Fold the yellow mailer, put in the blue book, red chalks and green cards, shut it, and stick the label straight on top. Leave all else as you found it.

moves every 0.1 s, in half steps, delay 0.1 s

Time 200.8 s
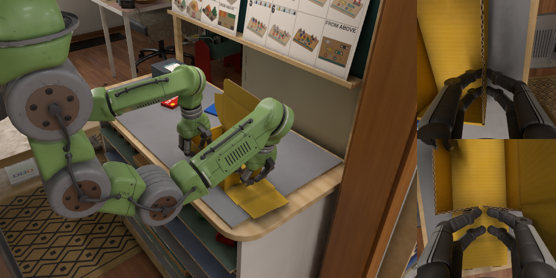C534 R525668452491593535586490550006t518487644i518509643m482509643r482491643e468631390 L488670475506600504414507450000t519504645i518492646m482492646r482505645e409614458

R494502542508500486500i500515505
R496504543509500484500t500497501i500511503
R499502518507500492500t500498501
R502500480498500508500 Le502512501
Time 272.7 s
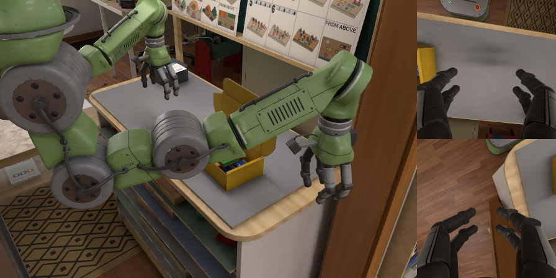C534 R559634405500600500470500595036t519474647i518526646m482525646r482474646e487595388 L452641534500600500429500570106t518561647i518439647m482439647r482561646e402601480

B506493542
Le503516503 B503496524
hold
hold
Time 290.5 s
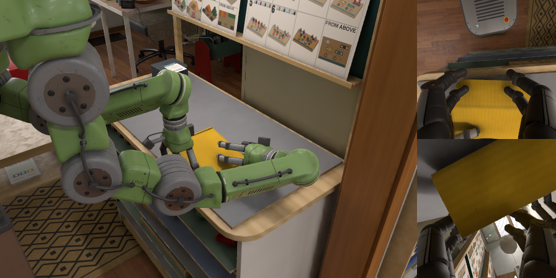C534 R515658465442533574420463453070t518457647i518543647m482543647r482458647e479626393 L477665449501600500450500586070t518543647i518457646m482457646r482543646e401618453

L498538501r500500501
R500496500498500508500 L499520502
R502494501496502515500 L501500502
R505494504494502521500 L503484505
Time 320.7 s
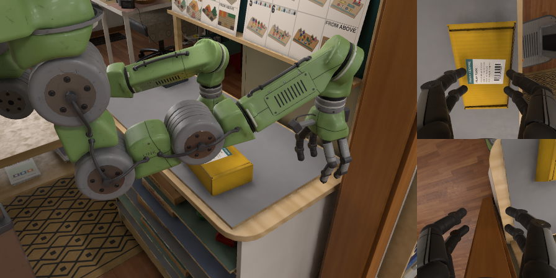C534 R560635418500600500462500593069t518457647i518542647m482543647r482457647e490596396 L499650471501600501409501458071t518543646i518456647m482456647r482542646e422597460

L455484576i500501500
L454484580
L454484578
L455484576
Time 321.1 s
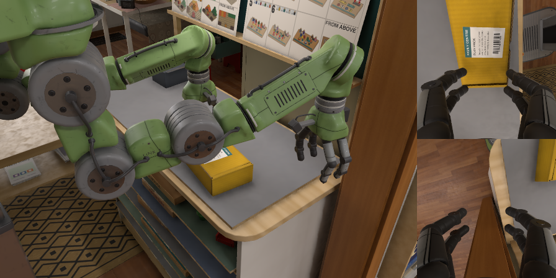C534 R560635418500600500462500593069t518457647i518542647m482543647r482457647e490596396 L489647487501600500409501458070t518543646i518457647m482457647r482542646e415597465

L455484576
L454484578
L454484578
L457484577
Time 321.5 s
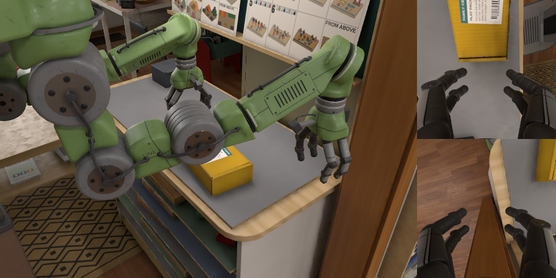C534 R560635418500600500462500593069t518457647i518542647m482543647r482457647e490596395 L480644503501600500409501458070t518543646i518457647m482457647r482542646e411596470

L463488562
L473490544
L483496522
Le513544512
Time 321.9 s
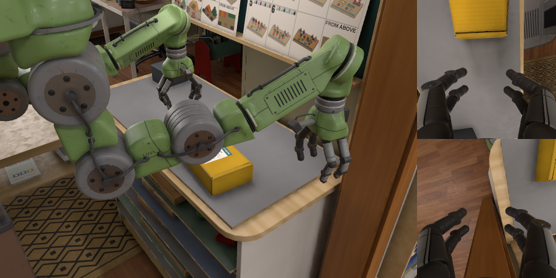C534 R560635418500600500462500593069t518457647i518542647m482543647r482457647e490596395 L474642513501600500409501458070t518543646i518457647m482457647r482542646e409596473

Le516544509
Le516544509
L498498499
hold
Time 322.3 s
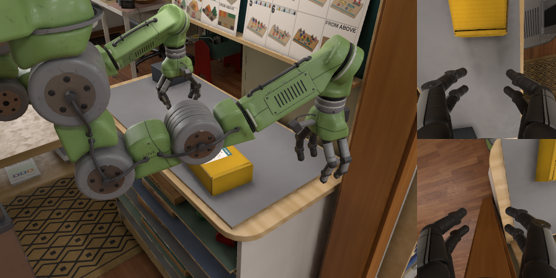C534 R560635418500600500462500593069t518457647i518542647m482543647r482457647e490596396 L474642513501600500409501458070t518543646i518457647m482457647r482542646e409596473

hold
hold
hold
hold
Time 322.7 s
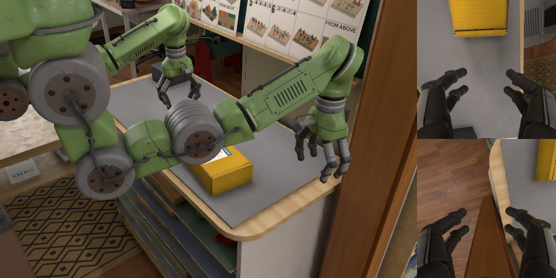C534 R560635418500600500462500593069t518457647i518542647m482543647r482457647e490596396 L474642513501600500409501458070t518543646i518457647m482457647r482542646e409596473

hold
hold
hold
hold
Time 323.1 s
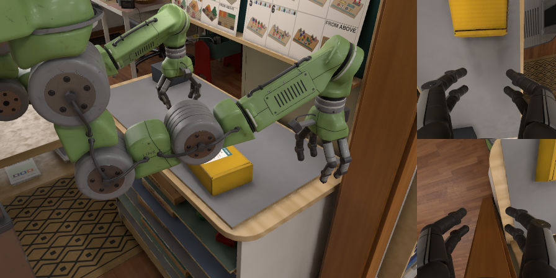C534 R560635418500600500462500593069t518457647i518542647m482543647r482457647e490596396 L474642513501600500409501458070t518543646i518457647m482457647r482542646e409596473

done
